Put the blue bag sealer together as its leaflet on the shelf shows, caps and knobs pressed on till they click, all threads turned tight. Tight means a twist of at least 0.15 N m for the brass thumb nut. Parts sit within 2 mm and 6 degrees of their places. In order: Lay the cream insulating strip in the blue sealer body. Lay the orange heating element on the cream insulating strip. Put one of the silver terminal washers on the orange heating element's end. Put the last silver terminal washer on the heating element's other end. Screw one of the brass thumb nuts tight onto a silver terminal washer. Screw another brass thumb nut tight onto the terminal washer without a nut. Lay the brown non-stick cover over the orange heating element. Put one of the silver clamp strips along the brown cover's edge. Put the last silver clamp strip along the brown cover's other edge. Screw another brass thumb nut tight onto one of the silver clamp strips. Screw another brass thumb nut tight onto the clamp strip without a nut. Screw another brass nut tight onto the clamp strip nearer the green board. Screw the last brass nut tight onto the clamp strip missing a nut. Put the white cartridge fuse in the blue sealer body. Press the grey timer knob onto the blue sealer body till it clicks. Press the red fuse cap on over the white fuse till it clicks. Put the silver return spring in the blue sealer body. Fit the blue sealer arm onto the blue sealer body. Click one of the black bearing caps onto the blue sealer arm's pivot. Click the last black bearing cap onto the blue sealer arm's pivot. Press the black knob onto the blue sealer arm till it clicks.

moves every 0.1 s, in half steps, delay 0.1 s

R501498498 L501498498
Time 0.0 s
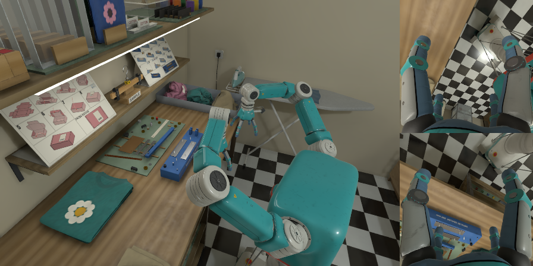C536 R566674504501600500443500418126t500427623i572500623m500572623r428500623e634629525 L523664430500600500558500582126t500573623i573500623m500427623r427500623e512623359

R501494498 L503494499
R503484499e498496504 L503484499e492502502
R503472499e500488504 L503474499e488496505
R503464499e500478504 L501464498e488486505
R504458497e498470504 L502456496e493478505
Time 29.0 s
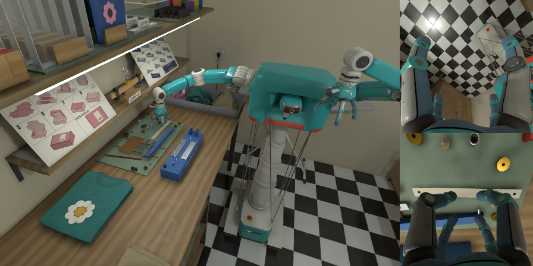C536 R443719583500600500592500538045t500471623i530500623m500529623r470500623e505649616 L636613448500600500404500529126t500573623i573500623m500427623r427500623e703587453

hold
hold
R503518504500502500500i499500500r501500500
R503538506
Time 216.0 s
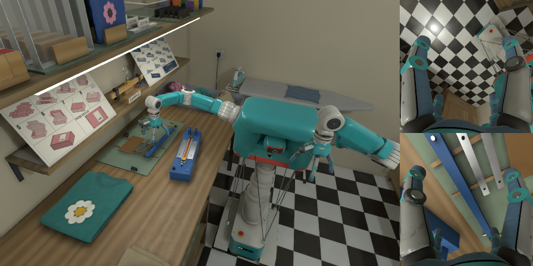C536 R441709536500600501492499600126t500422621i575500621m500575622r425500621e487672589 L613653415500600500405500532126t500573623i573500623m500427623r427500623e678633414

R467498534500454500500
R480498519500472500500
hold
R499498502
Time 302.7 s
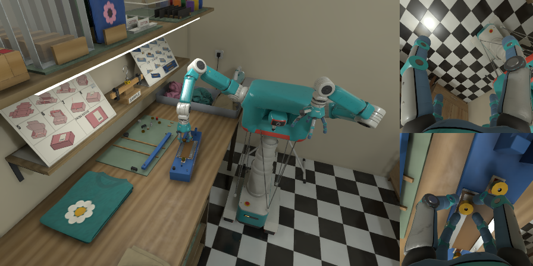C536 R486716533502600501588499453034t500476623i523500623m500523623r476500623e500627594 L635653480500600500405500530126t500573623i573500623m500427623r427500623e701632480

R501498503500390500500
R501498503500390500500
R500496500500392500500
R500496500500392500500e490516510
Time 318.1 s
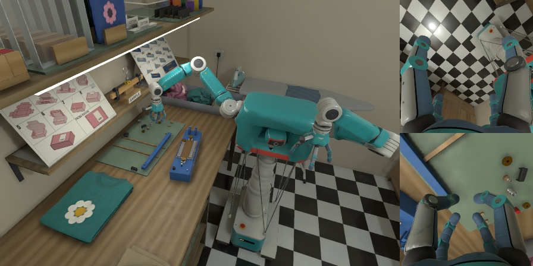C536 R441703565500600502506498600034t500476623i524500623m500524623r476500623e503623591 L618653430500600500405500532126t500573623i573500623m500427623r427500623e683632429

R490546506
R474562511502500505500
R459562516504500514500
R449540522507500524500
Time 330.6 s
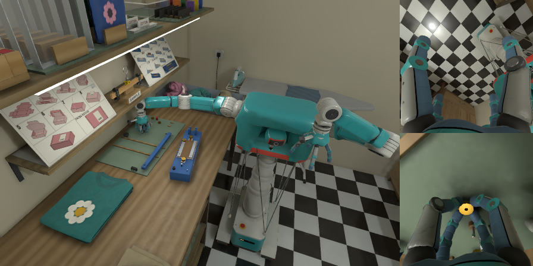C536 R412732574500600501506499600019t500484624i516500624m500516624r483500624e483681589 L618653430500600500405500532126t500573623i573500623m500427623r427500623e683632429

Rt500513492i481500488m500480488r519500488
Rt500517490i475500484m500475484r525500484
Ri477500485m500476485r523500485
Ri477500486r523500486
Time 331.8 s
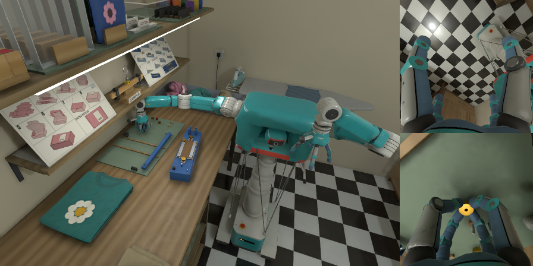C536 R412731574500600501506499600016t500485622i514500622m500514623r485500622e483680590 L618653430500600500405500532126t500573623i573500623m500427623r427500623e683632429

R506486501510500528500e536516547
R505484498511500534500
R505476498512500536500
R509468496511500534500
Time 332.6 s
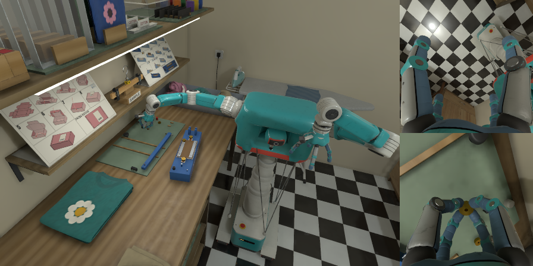C536 R417720570464593512508490599016t500485622i514500622m500514623r485500622e495681606 L618653430500600500405500532126t500573623i573500623m500427623r427500623e683632429

R550488450488500464500
R548488454488500464500
R543490460488500468500
R538490464491500475500e488482489
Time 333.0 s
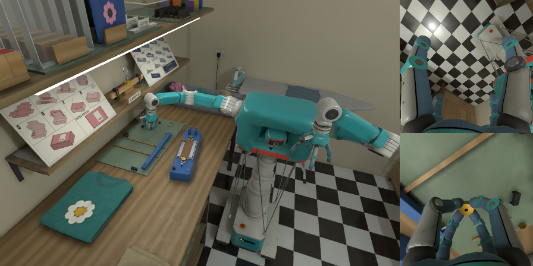C536 R429717560488599505506496600016t500485622i514500622m500514623r485500622e491679602 L618653430500600500405500532126t500573623i573500623m500427623r427500623e683632429

R531492474494500485500e493482496
R524494481
R512496491
R504498497
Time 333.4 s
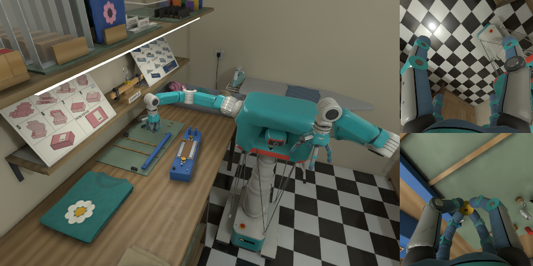C536 R436716553500600500506500600016t500485622i514500622m500514623r485500622e490677601 L618653430500600500405500532126t500573623i573500623m500427623r427500623e683632429

hold
hold
R518494485
R539490467
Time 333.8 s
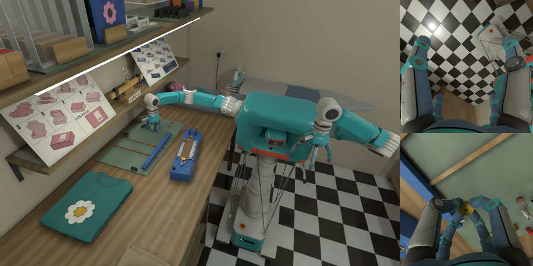C536 R437716553500600500506500600016t500485622i514500622m500514623r485500622e490677601 L618653430500600500405500532126t500573623i573500623m500427623r427500623e683632429

R559486448e502480505
R575484434e497474501
R583484429e492482493
R583484429
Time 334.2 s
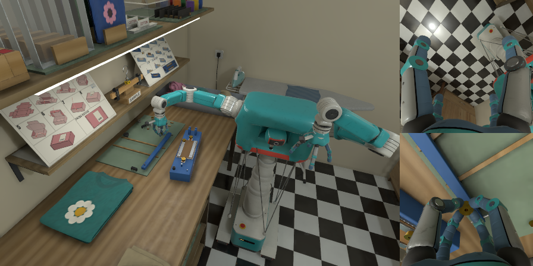C536 R451713540499600501506499600016t500485622i514500622m500514623r485500622e490674601 L618653430500600500405500532126t500573623i573500623m500427623r427500623e683632429

R582484426499500497500
R582484426
R583484429498500499500
R583484429498496499500
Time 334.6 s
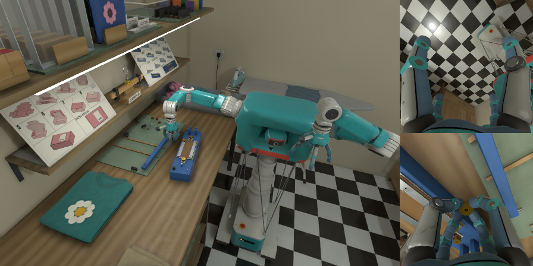C536 R469710524500600501506499600016t500485622i514500622m500514623r485500622e485671595 L618653430500600500405500532126t500573623i573500623m500427623r427500623e683632429

R575486434498476499500
R563488444498452499500e479450452
R546492462498428499500e486462463
R529496477500412500500
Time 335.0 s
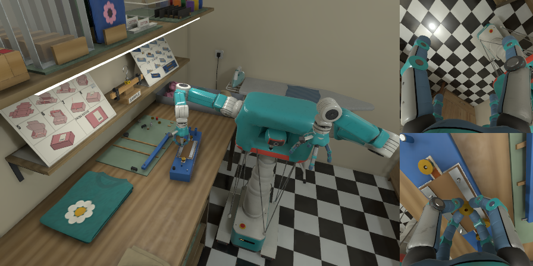C536 R485708511500600501480499598016t500485622i514500622m500514623r485500622e480662584 L618653430500600500405500532126t500573623i573500623m500427623r427500623e683632429

R520496484500404500500
R519496483500404500500
R519496483498404499500
R520498484498402499500
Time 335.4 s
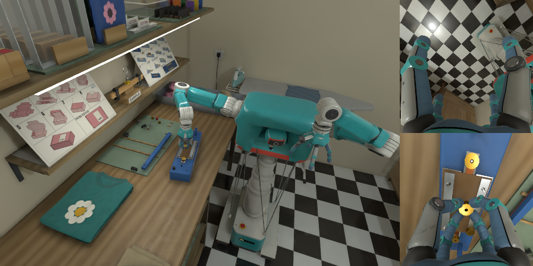C536 R489708507499600501420499561016t500485622i514500622m500514623r485500622e478658579 L618653430500600500405500532126t500573623i573500623m500427623r427500623e683632429

R522498485499402502500
R520498484499402502500
R520498484500402500500i478499487r522499487
R518496485500406500500
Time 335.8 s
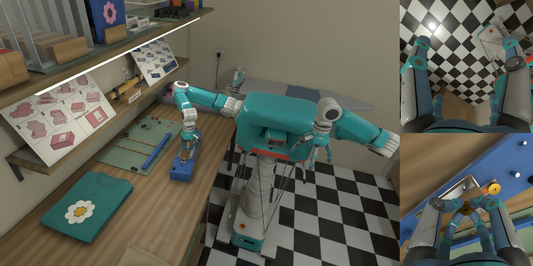C536 R494708503499600500400499491016t500485622i514500622m500514623r485500622e477655575 L618653430500600500405500532126t500573623i573500623m500427623r427500623e683632429

R517496486500414500500
R516498488500426500500
R512498491500446500500
R507496495498464499500
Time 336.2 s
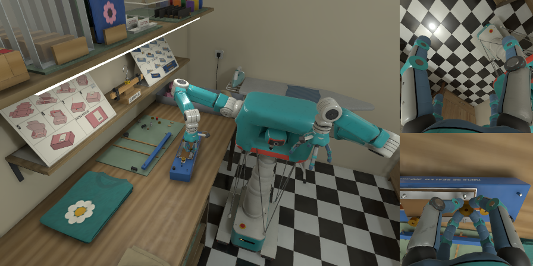C536 R497708500500600500424500436016t500485622i515500622m500514623r485500622e476650570 L618653430500600500405500532126t500573623i573500623m500427623r427500623e683632429

R504496500498482499500
R502498501
hold
hold
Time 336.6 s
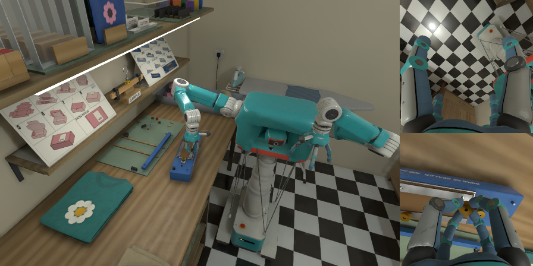C536 R498708500500600499432500427016t500485622i515500622m500514623r485500622e477649569 L618653430500600500405500532126t500573623i573500623m500427623r427500623e683632429

hold
hold
R501498503
R500496504
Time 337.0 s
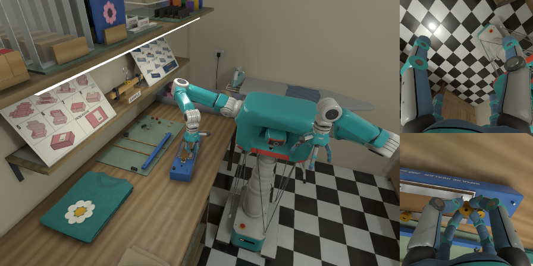C536 R498708500500600499432500427016t500485622i515500622m500514623r485500622e477648569 L618653430500600500405500532126t500573623i573500623m500427623r427500623e683632429

hold
hold
R502498501
hold
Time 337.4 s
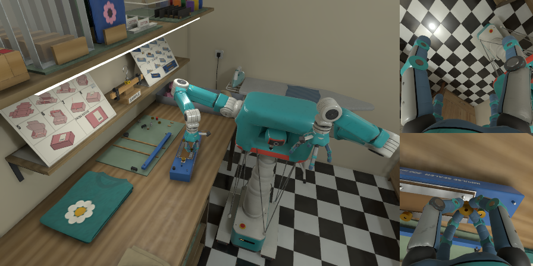C536 R498708500500600499432500427016t500485622i515500622m500514623r485500622e476649570 L618653430500600500405500532126t500573623i573500623m500427623r427500623e683632429

R500504504502500501500
R496516507
R496522507
R497520505
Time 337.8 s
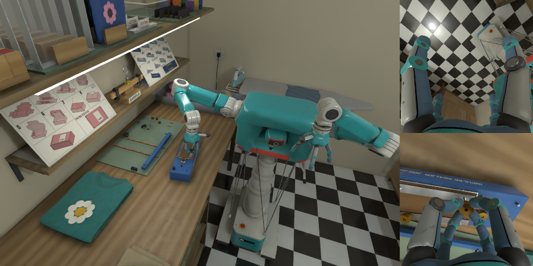C536 R498710501500600500432500427016t500485622i515500622m500514623r485500622e476649570 L618653430500600500405500532126t500573623i573500623m500427623r427500623e683632429

R500512504
hold
hold
hold
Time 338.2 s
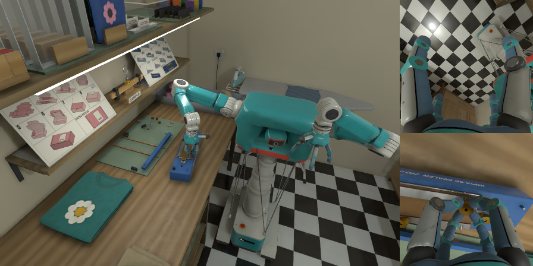C536 R497713501500600500432500427016t500485622i515500622m500514623r485500622e476650570 L618653430500600500405500532126t500573623i573500623m500427623r427500623e683632429

R500500500
R498502499e503488495
R497504501
R499506502499500502500
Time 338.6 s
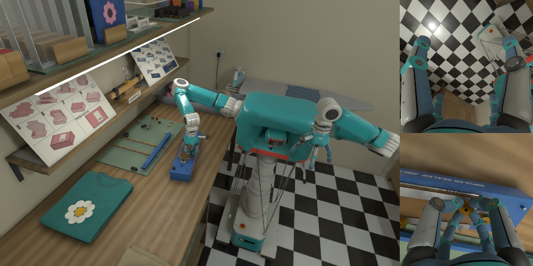C536 R497714501500600500431500427016t500485622i515500622m500514623r485500622e477649570 L618653430500600500405500532126t500573623i573500623m500427623r427500623e683632429

R502506501
R499498502
R500494500
Ri478499487r522499487
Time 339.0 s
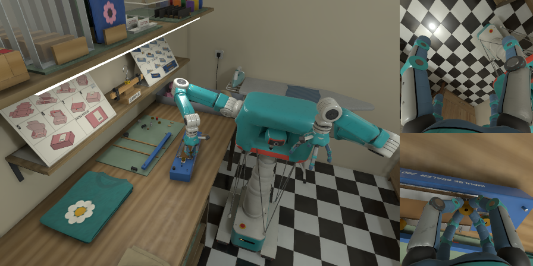C536 R497715501500600500432500427016t500485622i515500622m500514623r485500622e477649570 L618653430500600500405500532126t500573623i573500623m500427623r427500623e683632429

Ri478499487r522499487
Ri478499487r522499487
Ri478499487r522499487
Ri478499487r522499487
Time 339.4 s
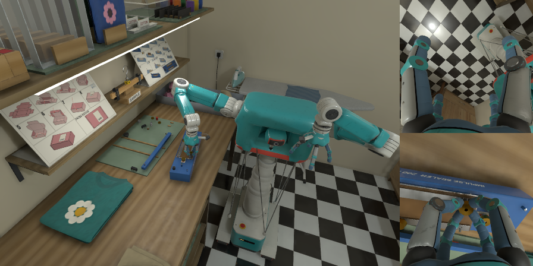C536 R497714501499600500432499427016t500485622i514500622m500514623r485500622e477648570 L618653430500600500405500532126t500573623i573500623m500427623r427500623e683632429

R499494502i478499487r522499487
R501492503501500498500t500516490i478499487r522499487
R501496503i478499487r522499487
R502502501i478499487r522499487
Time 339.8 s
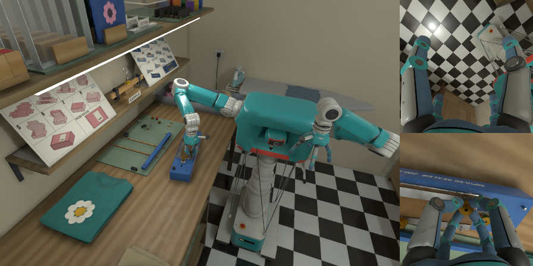C536 R497714501500600500431500427015t500485622i515500622m500514623r485500622e477649570 L618653430500600500405500532126t500573623i573500623m500427623r427500623e683632429

R500506500t500516491i478499487m500476485r522499487
R499508502i478499487r522499487
R501508503i478499487r522499487
R502506501i478499487r522499487
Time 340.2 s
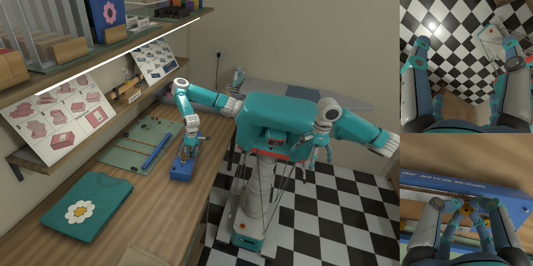C536 R497715501500600500431500427015t500485622i515500622m500514623r485500622e477648570 L618653430500600500405500532126t500573623i573500623m500427623r427500623e683632429

R500504500i478499487r522499487
R499498502i478499487r522498487
Ri478498487r522498487
R500498500i478498487r522498488
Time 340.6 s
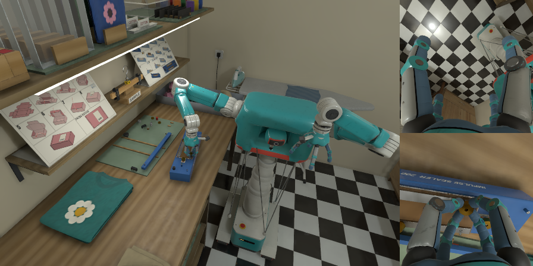C536 R497716501500600500432500427015t500485622i515500622m500514623r485500622e477648569 L618653430500600500405500532126t500573623i573500623m500427623r427500623e683632429

Ri478498487r522498488
Ri478498487r522498487
Ri478498487r522498487
R499498502500506500500i478498487m500477486r522498487
R499498502500528500500i478498487r522498487
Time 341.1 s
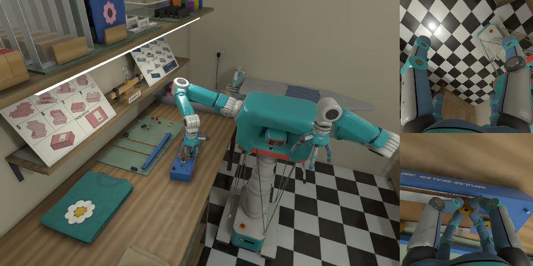C536 R497716501500600500432500427015t500485622i515500622m500514623r485500623e477648569 L618653430500600500405500532126t500573623i573500623m500427623r427500623e683632429

R500498500500554500500i478498487r522498487
R500498500499580502500i478498487r522498487
R500498500499598502500i478498487r522498487
R500498500500606500500i478498487r522498487
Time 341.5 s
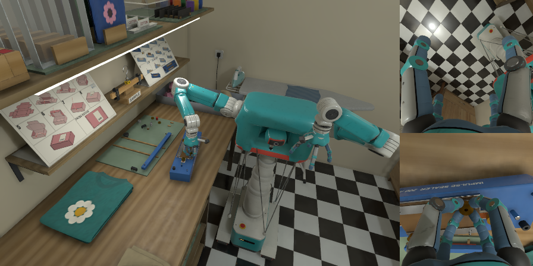C536 R497716501499600500409500458015t500485622i515500622m500514623r485500623e477648569 L618653430500600500405500532126t500573623i573500623m500427623r427500623e683632429

R500498500500608500500i478498487r522498487
R500498500500608500500i478498488r522498487
R500498500500608500500i478498488r522498487
R500498500499608502500i478498488r522498487
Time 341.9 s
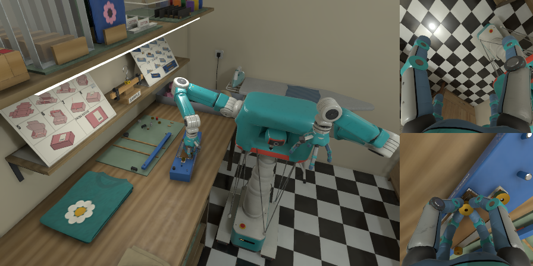C536 R497716501499600501407499537015t500485622i514500622m500514623r485500623e477647568 L618653430500600500405500532126t500573623i573500623m500427623r427500623e683632429

R500498500499608502500i478498487r522498487
R500498500500606500500i478498487r522498487
R500498500500606500500i478498487r522498487e501492498
R500498500499608502500i478498487r522498487
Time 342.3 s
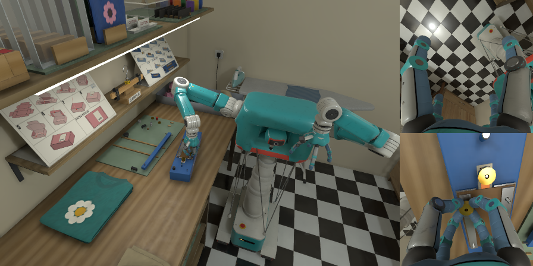C536 R497716501499600502463498593015t500485622i514500623m500514623r485500623e477646568 L618653430500600500405500532126t500573623i573500623m500427623r427500623e683632429

R500498500499608502500i478498487r522498487
R500498500500608500500i478498487r522498487
R500498500498608499500i478498487r522498487
R499498502500608500500i478498487r522498487
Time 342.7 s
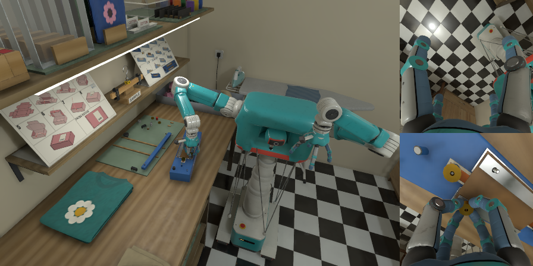C536 R497716501500600503542498591015t500485622i514500623m500514623r485500623e477645568 L618653430500600500405500532126t500573623i573500623m500427623r427500623e683632429

R499498502500608500500i478498486m500476485r522498487
R500498500500608500500i478498487r522498487e503494499
R499498502499608502500i478498486r522498487
R499498502500608500500i478498486r522498487
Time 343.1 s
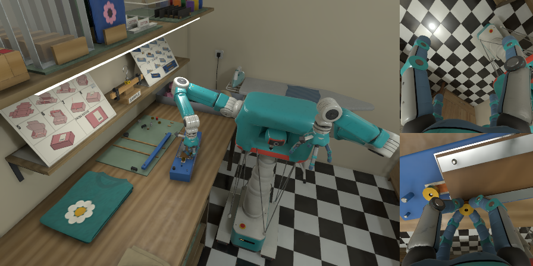C536 R497716501501600502595498531015t500485622i515500623m500514623r485500623e477646568 L618653430500600500405500532126t500573623i573500623m500427623r427500623e683632429

R499498502500606500500i478498487r522498487
R499498502500606500500i478498487r522498487
R499498502502604501500t500511494i484499491m500483490r516499491
R499498502502586501500t500503499i495500498m500495498r505500498
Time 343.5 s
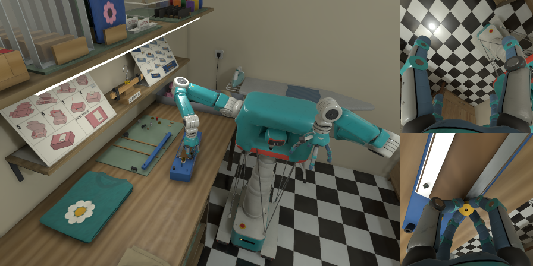C536 R497716501501600501593499462015t500485622i514500623m500514623r485500623e477647569 L618653430500600500405500532126t500573623i573500623m500427623r427500623e683632429

R499498502500558500500t500499500i501500500m500501500r499500500
R499498502500506500500t500498500i502500500m500502500r498500500
R500498500500454500500t500497500i503500500m500503500r497500500
R500496500500418500500t500496500i504500500m500504500r495500500
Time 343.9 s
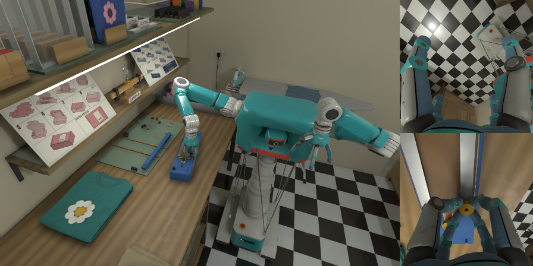C536 R497716501501600501561500420019t500484623i516500623m500516623r484500623e477647569 L618653430500600500405500532126t500573623i573500623m500427623r427500623e683632429

R502496501500400500500t500493500i507500500m500507500r493500500
R501498503500392500500t500495500m500505500
R501498503500390500500i503500500e502492496
R502498501500390500500
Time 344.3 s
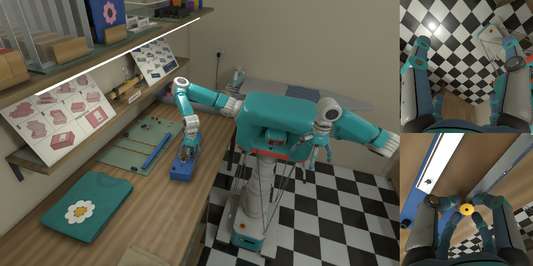C536 R497716501501600502598499482032t500477623i523500623m500522623r478500623e477647568 L618653430500600500405500532126t500573623i573500623m500427623r427500623e683632429

R500498500500390500500
R500498500500390500500
R499498502500390500500
R501498503500390500500
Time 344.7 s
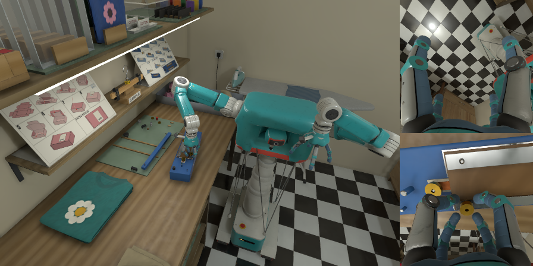C536 R497716501500600502579499561033t500477623i524500623m500523623r476500623e477645568 L618653430500600500405500532126t500573623i573500623m500427623r427500623e683632429

R502496501500390500500
R502496501501390498500
R501498503501390498500
R499498502498390499500
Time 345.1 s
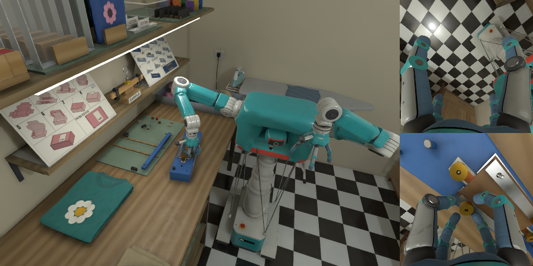C536 R497716501499600502508498600033t500477623i524500623m500523623r476500623e477646568 L618653430500600500405500532126t500573623i573500623m500427623r427500623e683632429

R499498502498392499500e503498504
R502498501500392500500
R502498501500390500500
R500496500500390500500
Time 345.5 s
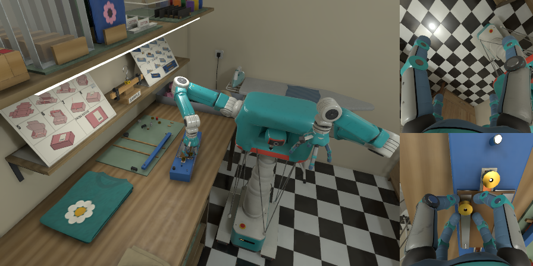C536 R497716501499600501432498574033t500477623i524500623m500523623r476500623e477646568 L618653430500600500405500532126t500573623i573500623m500427623r427500623e683632429

R499498502500390500500
R502498501500390500500
R502498501500390500500
R499498502500390500500
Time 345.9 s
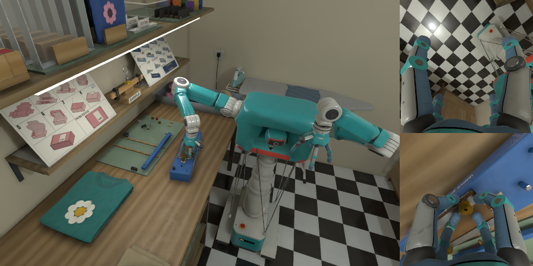C536 R497716501499600500400499499033t500476623i524500623m500523623r476500623e477647569 L618653430500600500405500532126t500573623i573500623m500427623r427500623e683632429

R499498502500390500500
R499496502500390500500
R502496501500390500500
R502498501500392500500
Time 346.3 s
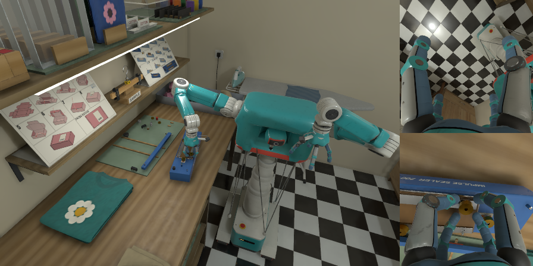C536 R497716501500600500433500425033t500476623i524500623m500523623r476500623e477649570 L618653430500600500405500532126t500573623i573500623m500427623r427500623e683632429

R499498502500396500500t500504501i494500500m500495500r505500500
R499498502500412500500
R502498501500434500500t500504500i494500500m500495500r505500500e502492496
R502498501500466500500t500506500i494500500m500494500r505500500
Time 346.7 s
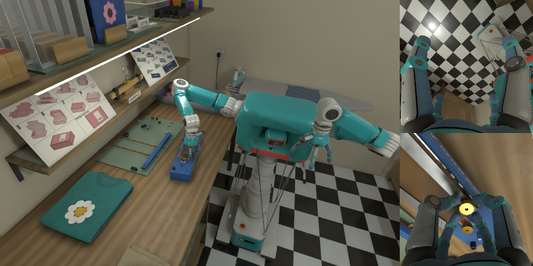C536 R497716501501600500496500400030t500478623i522500624m500522623r478500623e476650570 L618653430500600500405500532126t500573623i573500623m500427623r427500623e683632429

R502498501500490500500t500506500i494500500m500495500r505500500
Rt500505500i496500500m500494500r505500500
R499498502t500502499i497500499m500498499r501500500
Rt500508496i487500494m500489494r510500495
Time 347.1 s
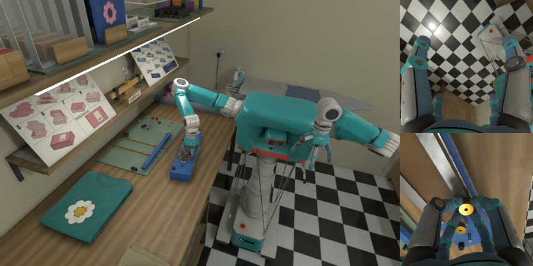C536 R497716501501600500518500402020t500483624i517500625m500517624r483500624e477649570 L618653430500600500405500532126t500573623i573500623m500427623r427500623e683632429

R499498502500506500500t500514492i478500487m500480488r519500489
R499498502502528501500t500518489i473500483m500475484r524500485
R500496500503556499500t500517490
R500496500500584500500i475500484
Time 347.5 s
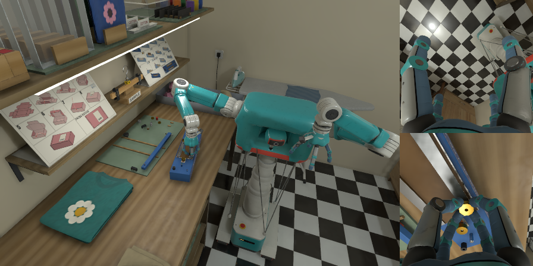C536 R497716501501600501509500400016t500485623i515500623m500515623r485500622e477648569 L618653430500600500405500532126t500573623i573500623m500427623r427500623e683632429

R499496502499602502500t500514492i478500487m500480488r519500489
R499496502500608500500t500512494i481500489m500482490r516500491
R500496500500610500500
R499496502500610500500t500514492i478500487m500480488r519500489
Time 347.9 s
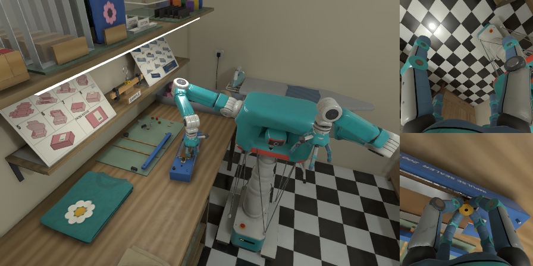C536 R497716501501600500451501413016t500485623i515500623m500515623r485500622e477649569 L618653430500600500405500532126t500573623i573500623m500427623r427500623e683632429

R499496502500610500500t500513493i480500489m500482490r517500491e503492499
R500496500500610500500t500512494i482500490m500483491r515500492
R500496500500610500500t500514493i479500488m500481490r518500490
R499496502499610502500t500512494i482500490m500483491r516500492
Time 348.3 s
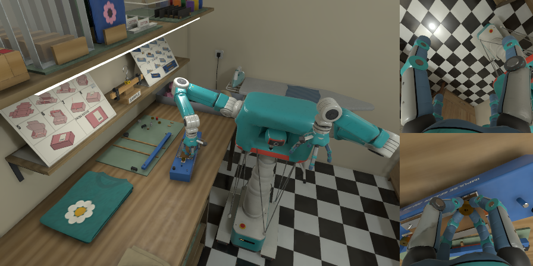C536 R497716501500600500401500488016t500485623i515500623m500515623r485500623e477647569 L618653430500600500405500532126t500573623i573500623m500427623r427500623e683632429

R499496502499610502500t500513493i481500489m500482490r517500491
R500496500500610500500t500515492i478500487m500480489r519500489
R500496500500610500500t500513493i481500489m500482490r517500491
R500496500500610500500t500512494i482500490m500483491r516500491
